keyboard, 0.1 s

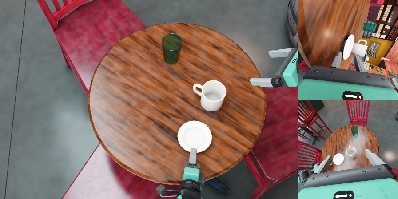R 304 1107 617, -66 66 36, 56 11 82, 110. L 108 1405 445, 13 40 91, 6 -92 39, 40. Camera 2180, -2 90 42, 100 3 0

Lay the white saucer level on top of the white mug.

L> f3 w5
